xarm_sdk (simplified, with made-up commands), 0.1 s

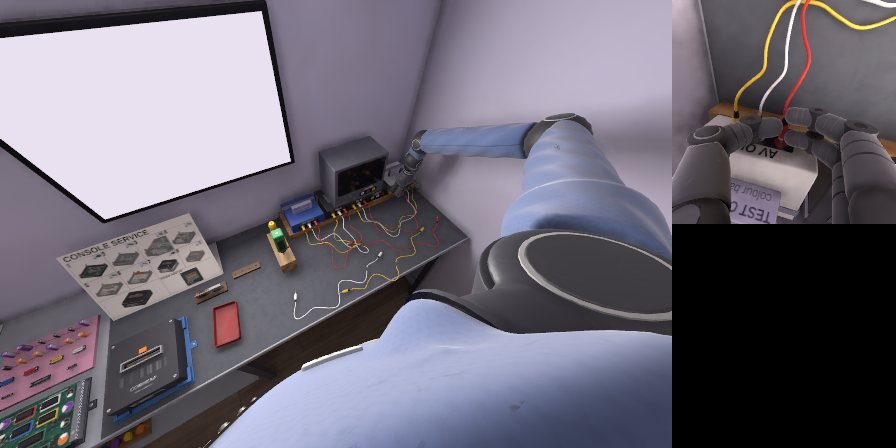R 740 -787 68, 19 -16 -97, -8 98 -18, 2, tips 0 -13 159, 15 10 160, -15 12 161. Base. Head -29 52. Camera 122 -48 926, 54 -29 -79, -48 -88 0
arm.set_servo_cartesian([739.9, -787.3, 68.3, -169.6, 9.9, -173.4])
arm.set_gripper_position(9)
arm.move_thumb(0.0, -13.1, 159.1)
arm.move_index(15.2, 10.3, 160.4)
arm.move_middle(-15.2, 11.6, 161.4)
base.move(0.0, 0.0, 0.0)
head.move(-28.6, 51.6)

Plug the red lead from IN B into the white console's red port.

arm.set_servo_cartesian([752.0, -786.6, 70.7, -169.6, 10.0, -173.5])
arm.set_gripper_position(0)
arm.move_thumb(0.0, 3.8, 147.6)
arm.move_index(15.2, -3.1, 151.9)
arm.move_middle(-15.2, -3.4, 151.9)
base.move(-0.1, 0.0, 0.0)
head.move(-28.7, 51.6)
